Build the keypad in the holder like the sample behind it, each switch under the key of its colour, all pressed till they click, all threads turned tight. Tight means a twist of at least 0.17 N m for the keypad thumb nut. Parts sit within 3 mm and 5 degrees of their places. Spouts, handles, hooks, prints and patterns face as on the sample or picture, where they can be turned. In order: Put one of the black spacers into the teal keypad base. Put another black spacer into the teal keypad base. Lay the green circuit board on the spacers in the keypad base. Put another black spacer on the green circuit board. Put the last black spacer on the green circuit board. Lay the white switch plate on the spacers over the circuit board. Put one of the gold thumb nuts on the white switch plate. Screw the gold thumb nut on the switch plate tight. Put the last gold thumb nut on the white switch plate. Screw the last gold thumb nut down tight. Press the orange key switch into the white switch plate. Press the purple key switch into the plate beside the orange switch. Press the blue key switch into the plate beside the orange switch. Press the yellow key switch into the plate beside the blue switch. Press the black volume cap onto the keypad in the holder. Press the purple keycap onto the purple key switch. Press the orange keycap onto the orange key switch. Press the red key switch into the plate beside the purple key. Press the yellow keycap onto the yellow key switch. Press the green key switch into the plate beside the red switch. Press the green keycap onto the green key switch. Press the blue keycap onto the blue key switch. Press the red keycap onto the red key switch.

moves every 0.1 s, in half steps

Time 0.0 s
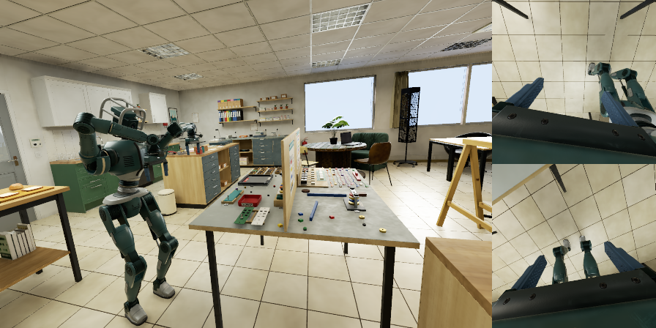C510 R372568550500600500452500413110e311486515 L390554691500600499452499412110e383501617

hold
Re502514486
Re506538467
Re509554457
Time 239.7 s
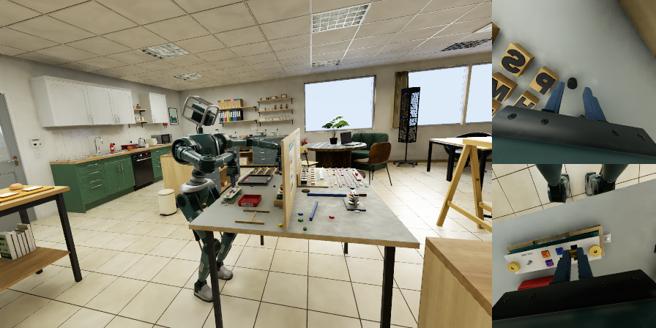C510 R472606616500600500529500596013e445551546 L573611738500600499522499403036e502543760

R500524500
R500518500500502500500
R501514501
R500508500
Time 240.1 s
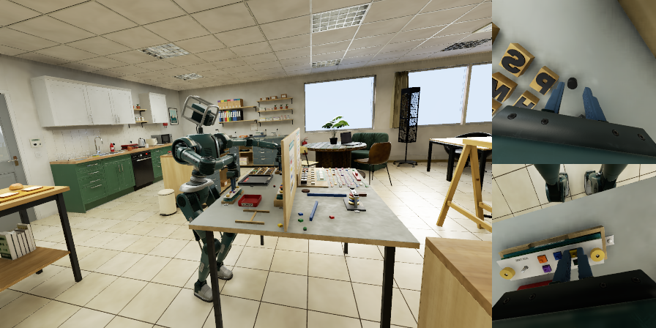C510 R472610616500600501529500596013e444554546 L573611738500600499522499403036e502543760

R500504500
hold
hold
R500508500500500500490
R500514500
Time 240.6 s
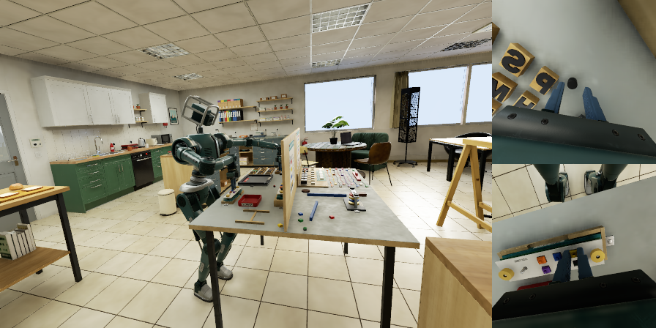C510 R472611616500600500529499596013e444554546 L573611738500600499522499403036e502543760

R500520500
R500526500
R500526500
R500524500
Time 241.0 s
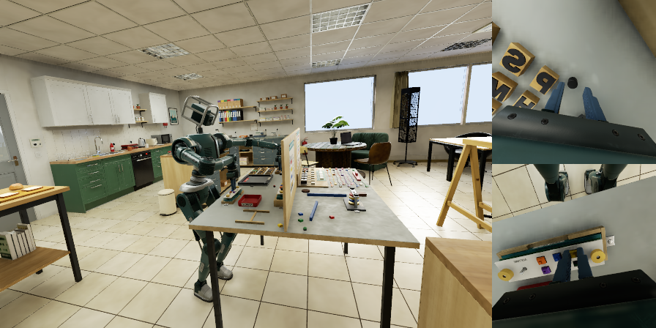C510 R472612616501600500529500596013e444554546 L573611738500600499522499403036e502543760

R500514500
R500502500
R500500500
hold
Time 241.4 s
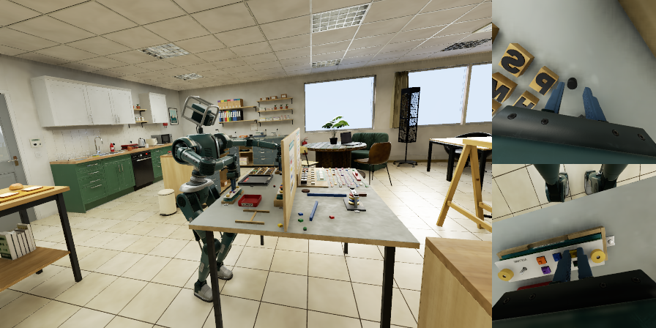C510 R472611616500600500529500596013e444554546 L573612737500600499522499403036e502543760

hold
hold
L497518503
L496536504
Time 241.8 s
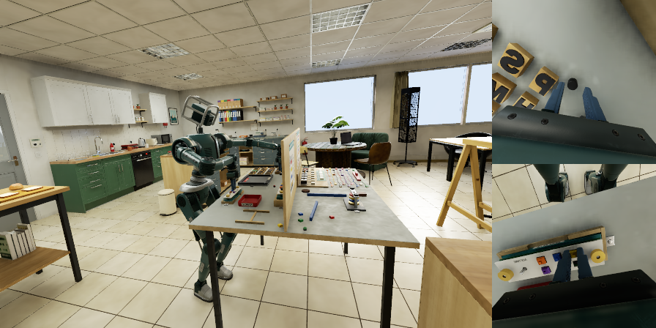C510 R472611616500600501529499596013e444554546 L572614738500600499522500403036e502543760

L494544503
L499536501
L500522500
L500508500
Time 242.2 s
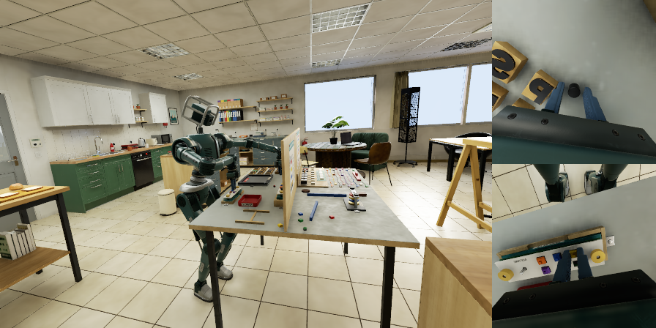C510 R472611616500600500529500596013e444554546 L572620738500600499523499403036e503545759

hold
hold
R500500500500500500510 L500500500500500500464
R500500500500498500506
hold
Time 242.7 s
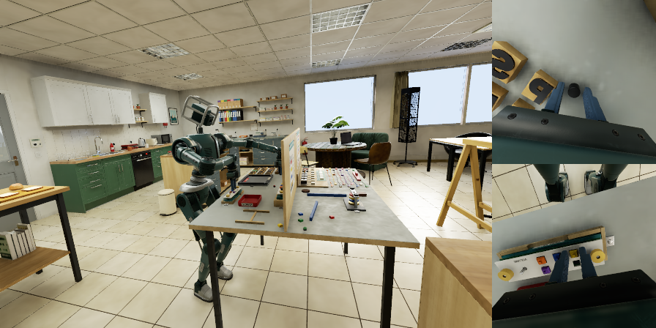C510 R472611616500600501529500596021e444554546 L572620738500600499523499403036e503545759

R500500500500500500500
hold
hold
hold
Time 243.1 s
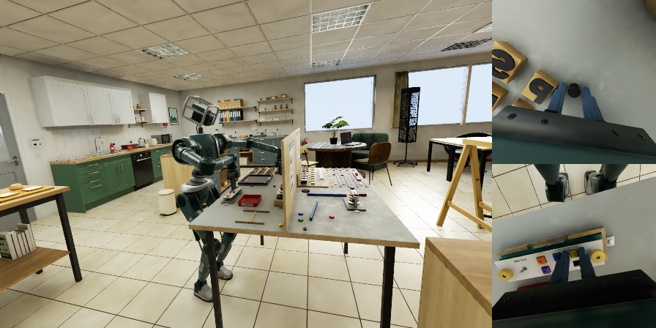C510 R472611616500600501529500596019e444554546 L572620738500600499523499403026e503545759

hold
hold
hold
R500492500 L499484499
